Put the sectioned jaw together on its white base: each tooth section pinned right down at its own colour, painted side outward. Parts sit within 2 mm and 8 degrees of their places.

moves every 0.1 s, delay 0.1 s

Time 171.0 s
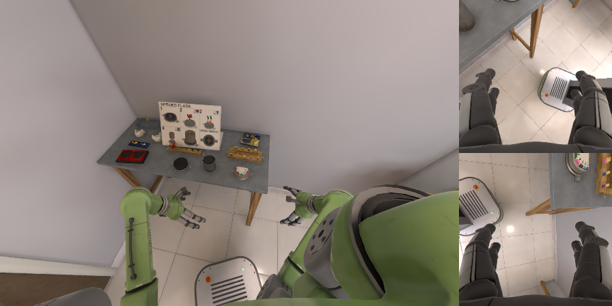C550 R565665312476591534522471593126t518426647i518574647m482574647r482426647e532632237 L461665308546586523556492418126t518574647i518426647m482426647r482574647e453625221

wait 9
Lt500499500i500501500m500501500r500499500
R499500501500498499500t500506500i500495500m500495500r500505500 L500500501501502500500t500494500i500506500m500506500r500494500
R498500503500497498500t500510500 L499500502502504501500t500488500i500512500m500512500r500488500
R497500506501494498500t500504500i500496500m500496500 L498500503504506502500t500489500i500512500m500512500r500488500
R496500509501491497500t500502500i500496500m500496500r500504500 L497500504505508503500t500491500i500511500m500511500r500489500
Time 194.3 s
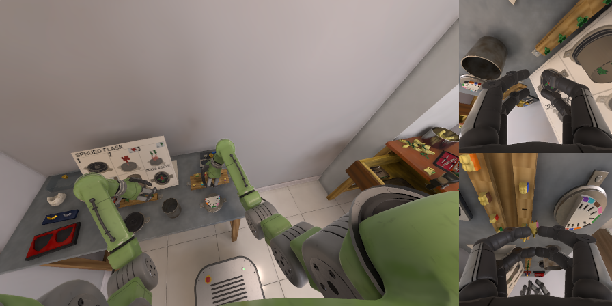C550 R471677346460590484537501407008t518487631i518511631m482506630r482493630e530635287 L407665330524589539419496559019t518518646i518483646m482482646r482518646e437635248

R515494460499482500500
R515497461499482500500
R514501464499481500500
R512504469499481500500
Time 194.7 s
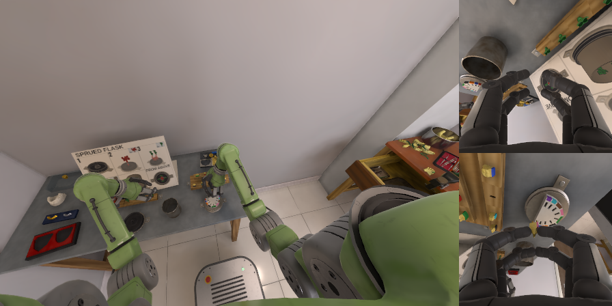C550 R477674330465590475559501419008t518487631i518511631m482506630r482493630e533637279 L407665330524589539419496559019t518518646i518483646m482482646r482518646e436635248

R508507477499481500500
R505509484499482499500
R503511491499485499500e497495502
R502511497499489500500e497496504
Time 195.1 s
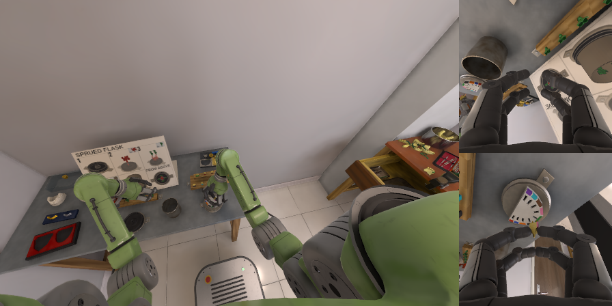C550 R481676320473590467578500437008t518487631i518511631m482506630r482493630e534637275 L407665330524589539419496559019t518518646i518483646m482482646r482518646e436635248

R501509499e498498503
R501507499500498500500e499499501 Le500501500
hold
hold
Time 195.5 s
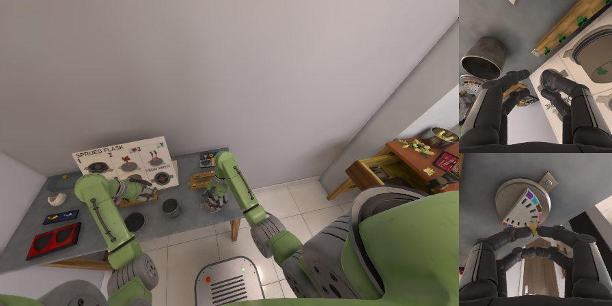C550 R481681319476590463584500445008t518487631i518511631m482506630r482493630e534636276 L407666330524589539419496559019t518518646i518483646m482482646r482518646e437636248

hold
hold
R501501499
R501503499
R501504499
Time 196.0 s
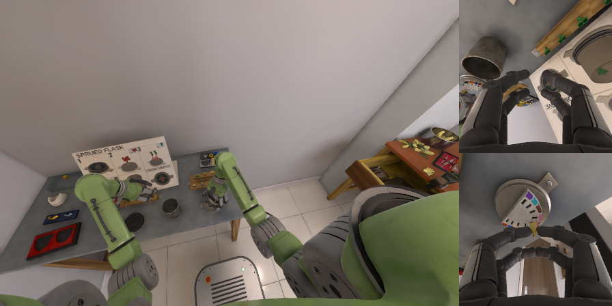C550 R481682319477590463584500446008t518487631i518511631m482506630r482493630e534637276 L407666330524589539419496559019t518518646i518483646m482482646r482518646e437636248

R500504499
R501504499
R501504499
R501505499
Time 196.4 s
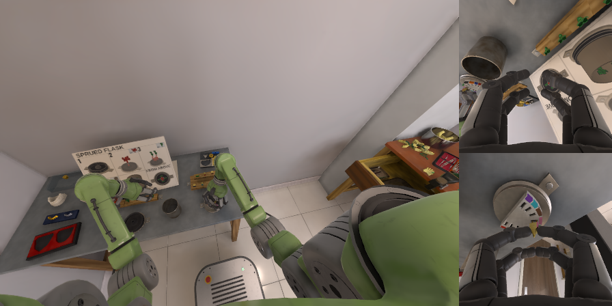C550 R481684319476590463584500446008t518487631i518511631m482506630r482493630e534637276 L407666330524589539419496559019t518518646i518483646m482482646r482518646e437636248

R501504499
hold
hold
R501503499t500505497i500491495m500495497r500505497
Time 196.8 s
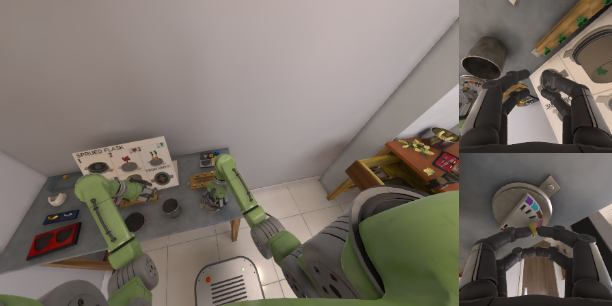C550 R481685319476590463584500446008t518487631i518511631m482506630r482493630e534638276 L407666330524589539419496559019t518518646i518483646m482482646r482518646e437636248

R501506499t500509495i500486492m500490494r500510494
R501508499t500512493i500482488m500486490r500514491
R501508499i500481488
R501508499
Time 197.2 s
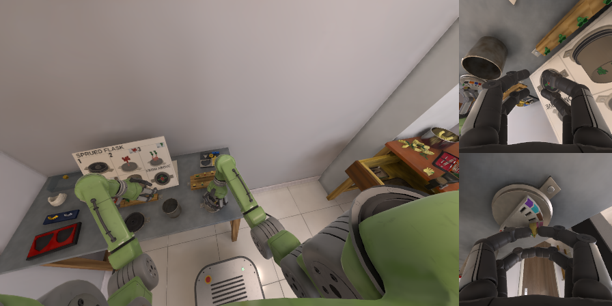C550 R481686320476590464584500445008t518487631i518511630m482505629r482494629e534638276 L407666330524589539419496559019t518518646i518483646m482482646r482518646e436636248

R502509499i500481489
R502509499
R502509499
hold
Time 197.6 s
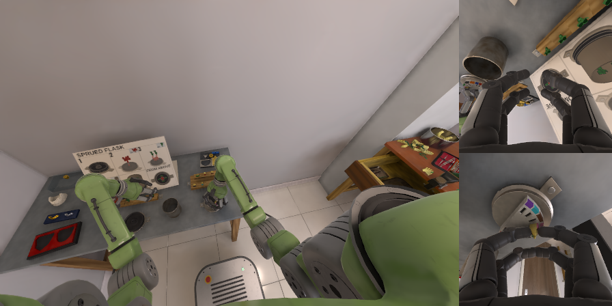C550 R481687321476591465584501445008t518488630i518512630m482505629r482494629e534639277 L407666331524589539419496559019t518518646i518483646m482482646r482518646e436636249

hold
R502504499t500506497i500490496m500493496r500507496
R502499499t500500501i500499500m500499500r500501500
R502497499t500499500i500501500m500501500r500499500
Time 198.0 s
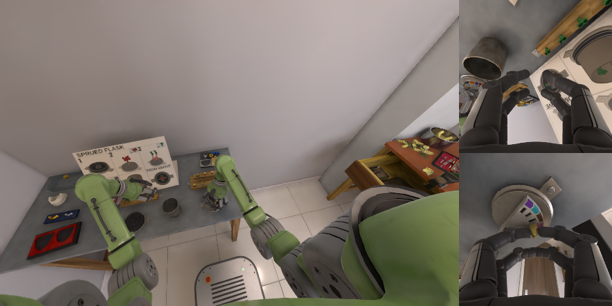C550 R481687320477591465584500445008t518487630i518511630m482505629r482494629e534639276 L407666330524589539419496559019t518518646i518483646m482482646r482518646e436636249

R502495499t500498500i500502500m500501500r500499500
R502493498t500497499i500503500m500502499r500498499
R501490498500500501500t500496500i500505501m500506500r500494500
R497487503500503501500t500496500m500510500r500491500
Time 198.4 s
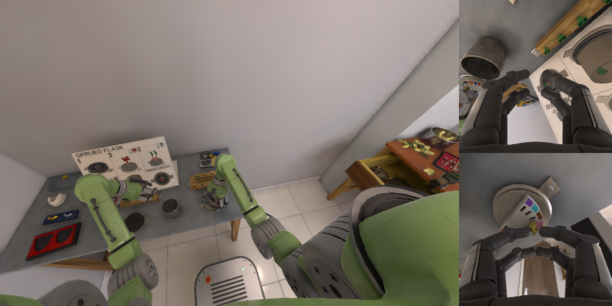C550 R481685319476590463584500445013t518485630i518513630m482507630r482492629e534638275 L407666330524589539419496559019t518518646i518483646m482482646r482518646e437636248

R493486510500507500500t500498500m500509501r500492501
R486486520500511500500r500495501
R481489528500514500500i500501500
R476492536501515500500
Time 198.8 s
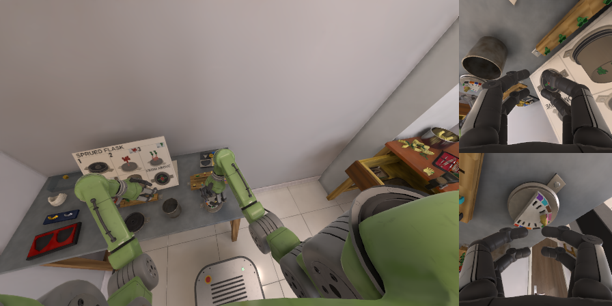C550 R477679325472590466577500437019t518482630i518517631m482517630r482484630e532636279 L407665330524589539419496559019t518518646i518483646m482482646r482518646e436636248

R473496540501515500500
R471498541501515500500
R471499541501516500500
R471500542501516500500
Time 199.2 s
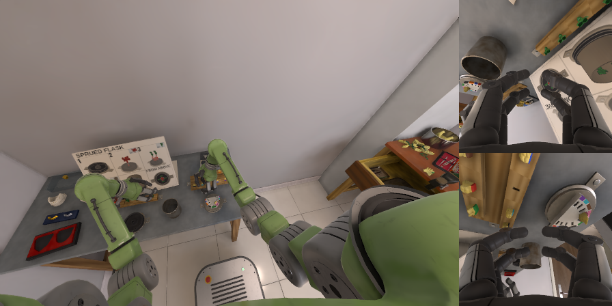C550 R465678341466590473562499422019t518482630i518517631m482517630r482483630e526631290 L407666330524589539419496559019t518518646i518483646m482482646r482518646e437636248

R472503541502516500500
R474506538502516500500
R478508532502516500500
R484510524502516500500
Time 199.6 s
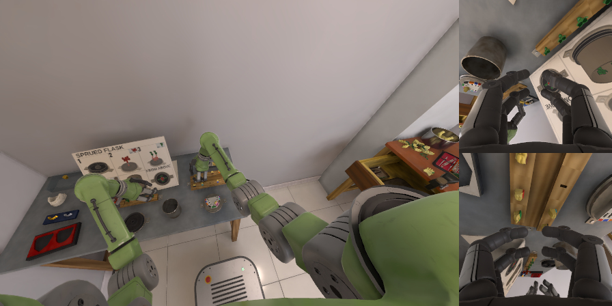C550 R454680358462590481543499410019t518482630i518517631m482517630r482483630e518623302 L407666329524589539419496559019t518518646i518483646m482482646r482518646e437636248

R490513515502515500500
R496515506501513500500
R500515501501510500500
R502513498501506500500
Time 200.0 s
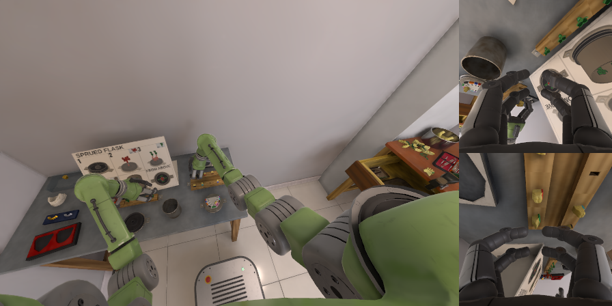C550 R450685364460591489525500403019t518482630i518517631m482517630r482483630e515619305 L407666329524589539419496559019t518518646i518483646m482482646r482518646e437636247

R501508499
R500503499
hold
hold
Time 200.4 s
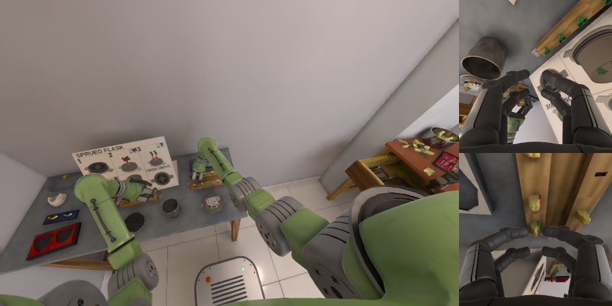C550 R450689364459591491522500402019t518482630i518517631m482517630r482483630e515621304 L407666329524589539419496559019t518518646i518483646m482482646r482518646e437636248

hold
R502499499
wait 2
R502498499
hold
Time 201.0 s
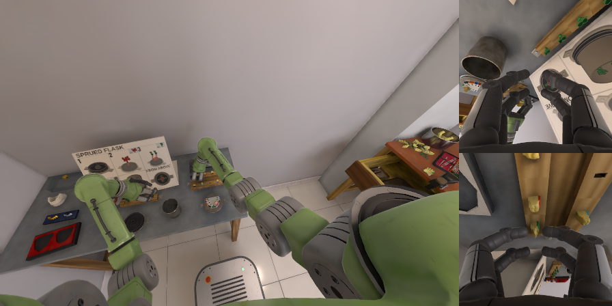C550 R450689364459591491522500402019t518482630i518517631m482517630r482483630e515621304 L407666329524589539419496559019t518518646i518483646m482482646r482518646e437636248

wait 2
Rt500506500i500495500m500495500r500504500
hold
Ri500495500m500495500r500505500
Rt500503500i500495500m500495500r500505500
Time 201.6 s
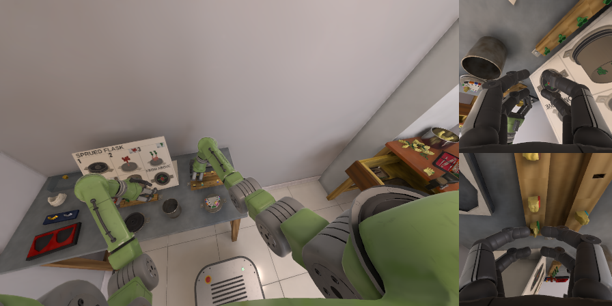C550 R450688364459591491522500402010t518487630i518514631m482513630r482486630e516621304 L407666329524589539419496559019t518518646i518483646m482482646r482518646e437636248

Ri500495500m500495500r500505500
Rt500498500i500499500m500495500r500505500
R501500499i500500499m500495500r500505500
Rm500495500r500505500
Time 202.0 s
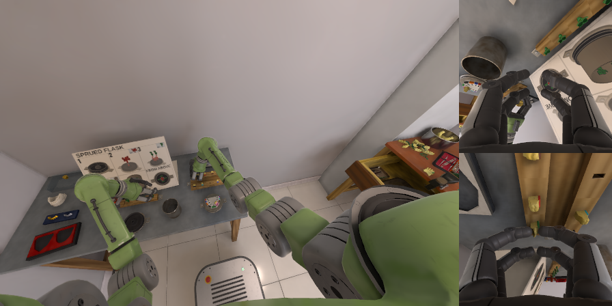C550 R450688364459591491522501402008t518487630i518511631m482508631r482492630e516621304 L407666330524589539419496559019t518518646i518483646m482482646r482518646e437636248

Rt500502499i500496498m500498499r500501499
Rt500505499i500493497m500496497r500503497
hold
hold
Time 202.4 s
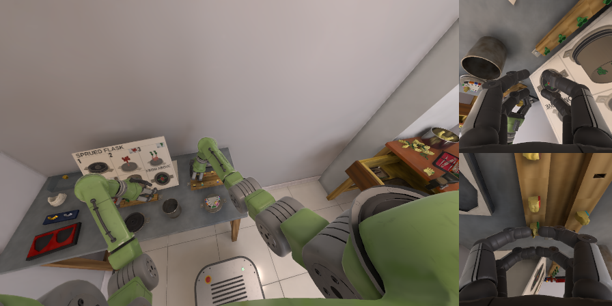C550 R450688364459591491522501402008t518487630i518511631m482506630r482493630e516621304 L407666330524589539419496559019t518518646i518483646m482482646r482518646e437636248

Rt500504498
hold
hold
R501497499
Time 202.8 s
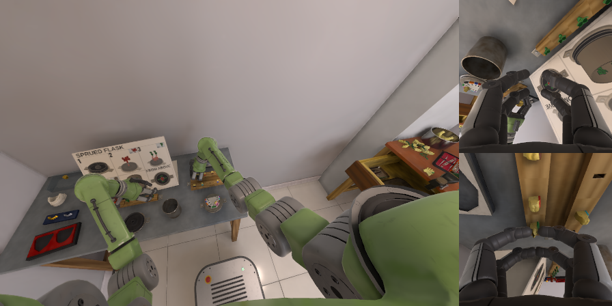C550 R450688364459591491522501402008t518488631i518511631m482506630r482493630e516621304 L407666330524589539419496559019t518518646i518483646m482482646r482518646e437636248

R501494499
R501489499
R502486498
R504482494
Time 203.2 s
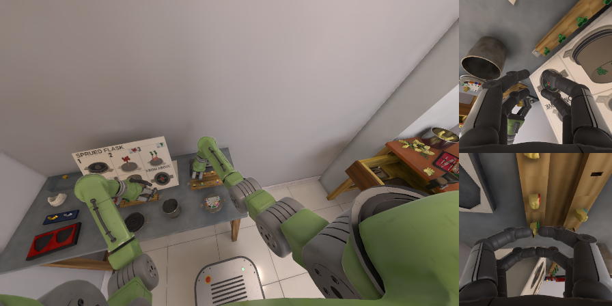C550 R450686364459591492522501402008t518488631i518511631m482506630r482493630e516621303 L407666329524589539419496559019t518518646i518483646m482482646r482518646e437636248

R508479488
R513480479
R518483471
R522488463
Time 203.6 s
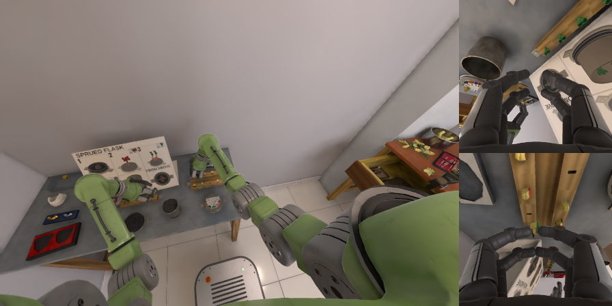C550 R454678358459591492522501402008t518488631i518511631m482506630r482493630e521627296 L407666329524589539419496559019t518518646i518483646m482482646r482518646e437636247

R524492459
R525495457e521522466
R525497457
R526500457
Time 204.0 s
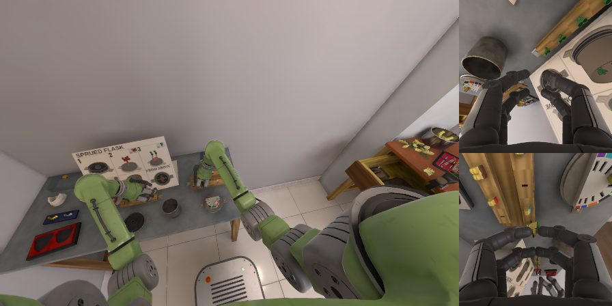C550 R463674342459591493521502402008t518488631i518511631m482506630r482493630e529636281 L407665330524589539419496559019t518518646i518483646m482482646r482518646e436636248

R525500458
R523502461
R520504466
R515508474
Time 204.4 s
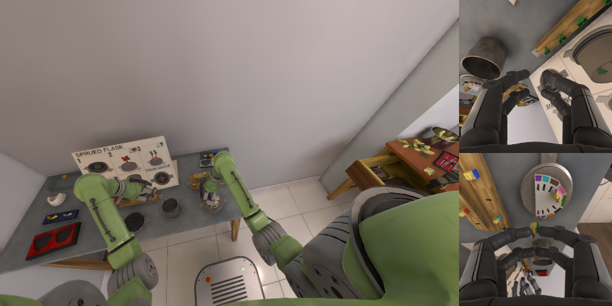C550 R471674328459591492522501402008t518488631i518511631m482506630r482493630e536639270 L407665330524589539419496559019t518518646i518483646m482482646r482518646e436636248

R510510483
R506512491
R503512497
R501509500
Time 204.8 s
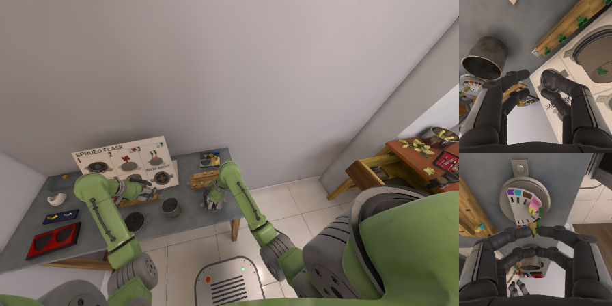C550 R476678321459591492522501402008t518488631i518511631m482506630r482493630e541641263 L407665330524589539419496559019t518518646i518483646m482482646r482518646e436636249

R500506499
hold
hold
hold
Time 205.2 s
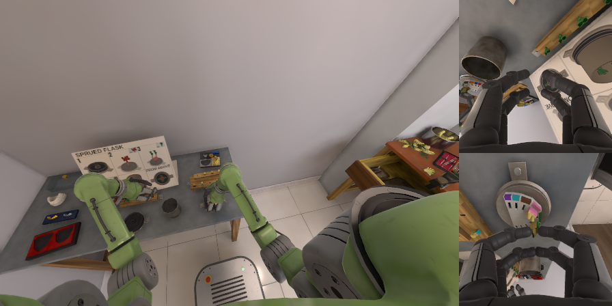C550 R476681320459591491522500402008t518488631i518511631m482506630r482493630e541642262 L407665330524589539419496559019t518518646i518483646m482482646r482518646e436636248

hold
R501500500
R502500500502498500500
R503500499505495501500
R503501498505494501500
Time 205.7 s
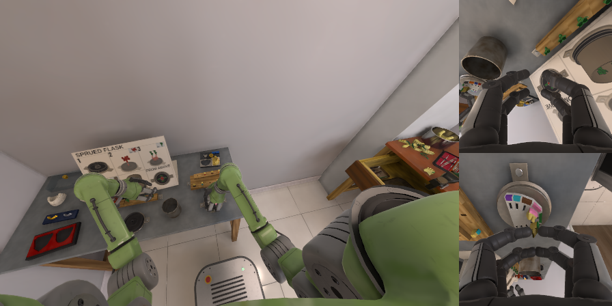C550 R476681321459591492524502403008t518488631i518511631m482506630r482493630e541642262 L407665330524589539419496559019t518518646i518483646m482482646r482518646e436636248

R502503498503496501500
R501504499
R501505499
R501505500
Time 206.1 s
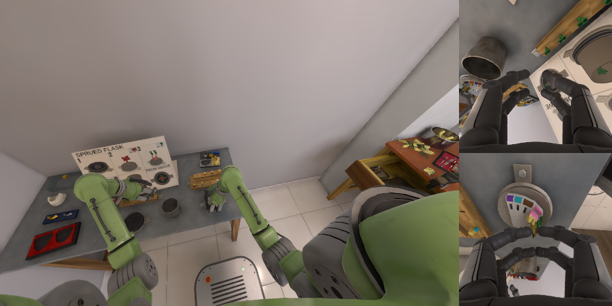C550 R477682320459591494528506404008t518488631i518511631m482506630r482493630e542642260 L407665330524589539419496559019t518518646i518483646m482482646r482518646e436636248

R501505500
R501504499
hold
hold
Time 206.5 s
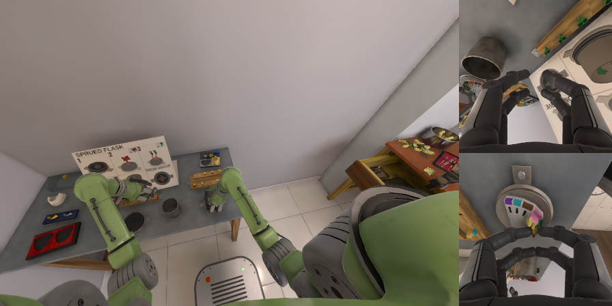C550 R477684320459591494528506404008t518488631i518511631m482506630r482493630e542643260 L407665330524589539419496559019t518518646i518483646m482482646r482518646e436636248

hold
R501503499t500506496i500489494m500493496r500507496
R501505499t500510494i500484490m500488492r500512492
R501507499t500511493i500482489m500486491r500514491
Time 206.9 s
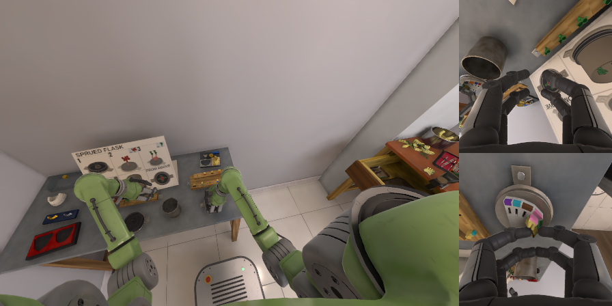C550 R477685320459591494528506404008t518488630i518511631m482505630r482494629e543643260 L407665330524589539419496559019t518518646i518483646m482482646r482518646e436636248

R501508499
R501509499m500487491
R501511499
hold
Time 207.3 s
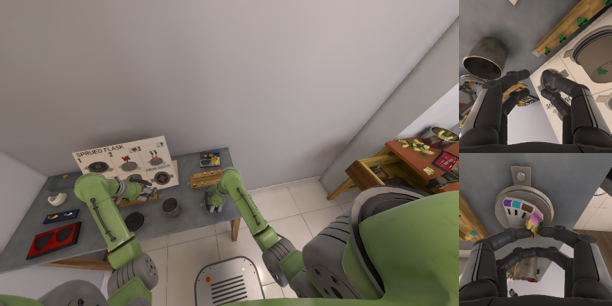C550 R476686321459591495528507404008t518488630i518512630m482505629r482494629e542643261 L407665330524589539419496559019t518518646i518483646m482482646r482518646e436636249

hold
R502510499
hold
Rt500508496i500485493m500490493r500510494
R502505499t500503499i500494498m500496498r500504498
R502501499t500499500i500500501m500501500r500499500
R502498499t500499500i500501500
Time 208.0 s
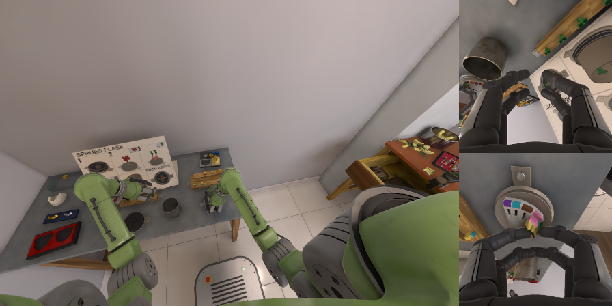C550 R476686321459591494528507404008t518488629i518512630m482505629r482494629e542643261 L407665330524589539419496559019t518518646i518483646m482482646r482518646e436636249

R501496499t500498500i500503500m500502500r500498500
R501492499t500497500i500503500m500502500r500498500
R500489499t500495500i500506500m500509500r500492500
R497487503t500497501i500503500m500509500r500492501
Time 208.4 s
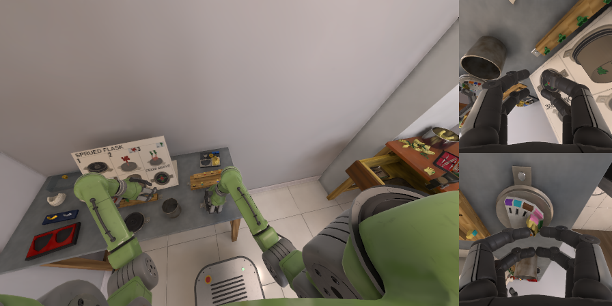C550 R477684320459591494528506404013t518485629i518514630m482508630r482491629e542642260 L407665330524589539419496559019t518518646i518483646m482482646r482518646e436636248

R491486508499501500500i500502500m500508501r500493501
R484487516r500496501
R478489522499501500500
R472492528499502501500
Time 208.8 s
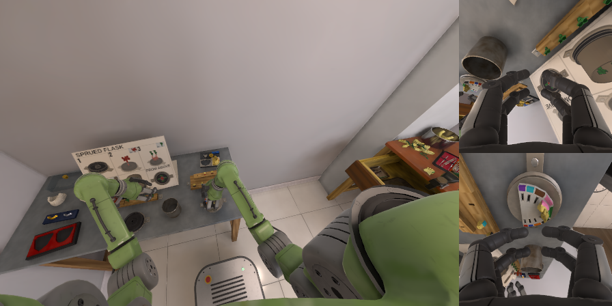C550 R471678326459591493527505404019t518483630i518517630m482517631r482483630e537640268 L407665330524589539419496559019t518518646i518483646m482482646r482518646e436636248

R468496530498502501500
R467501532
R467503532499501500500
R470506529499502500500
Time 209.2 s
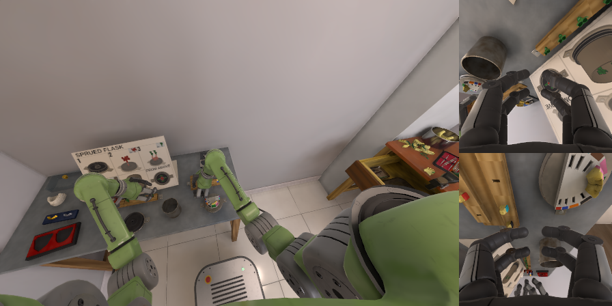C550 R459678338458590491526503403018t518483630i518517630m482517631r482483630e529637279 L407665330524589539419496559019t518518646i518483646m482482646r482518646e436636248

R474508525
R482511519500502501500
R489513512500502501500
R496515505500502500500
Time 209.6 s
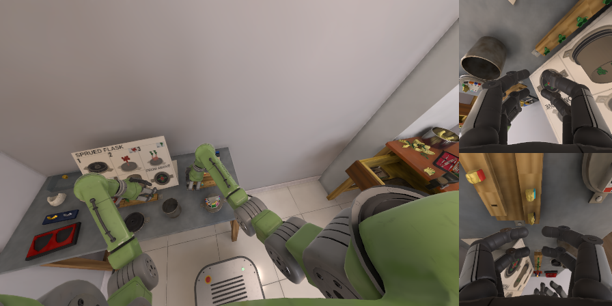C550 R449682347458590490523501403018t518483630i518517630m482517631r482483630e521631290 L407665330524589539419496559019t518518646i518483646m482482646r482518646e437636248

R499515501500501500500
R501512499
R502508499
R502504500
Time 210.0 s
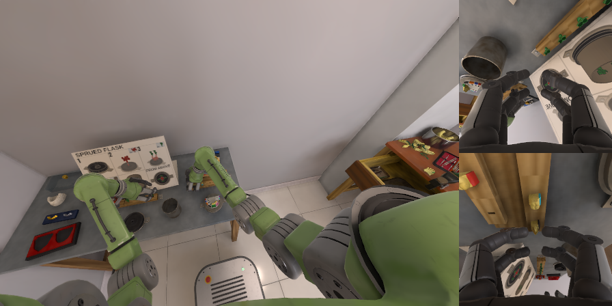C550 R448687348458590490523500403018t518483630i518517630m482517631r482483630e519630291 L407665330524589539419496559019t518518646i518483646m482482646r482518646e437636248

hold
R501499499
hold
Rt501503500i500498500m500497500r500502500
Rt501505500i500495500m500495500r500505500
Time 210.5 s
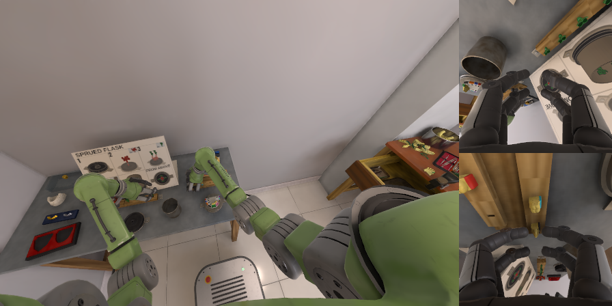C550 R448688348458590491522500403018t518483630i518517630m482517631r482483630e519630291 L407665330524589539419496559019t518518646i518483646m482482646r482518646e437636248

Rm500495500
Rt500504500i500495500m500495500r500505500
Ri500495500m500495500r500505500
Rt500503500i500495500m500495500r500505500
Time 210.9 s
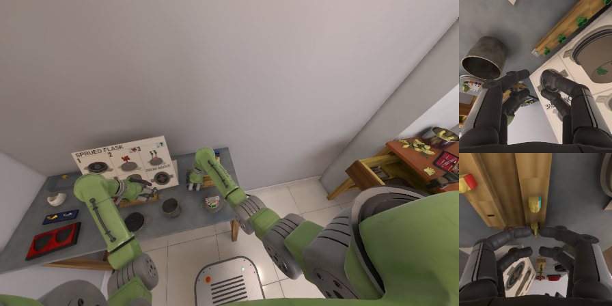C550 R448688348458590491522500403008t519488630i518512630m482511631r482488630e519630291 L407665330524589539419496559019t518518646i518483646m482482646r482518646e437636248

Rt500498500i500501500m500495500r500505500
Ri500500499m500495500r500505500
Rt500501499i500497498m500499499r500501499
Rt500505498i500493497m500496497r500503497
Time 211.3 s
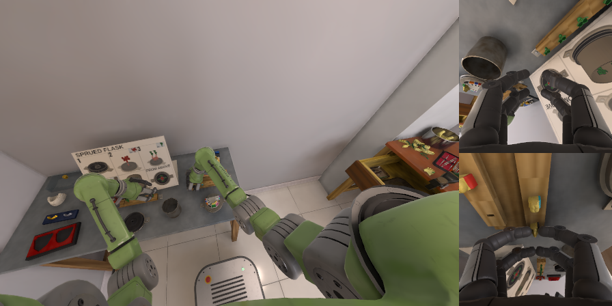C550 R448688348458590491522500403009t519487631i518512631m482507631r482493631e519630291 L407665330524589539419496559019t518518646i518483646m482482646r482518646e437636248

Rr500503497
hold
hold
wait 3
R500500500
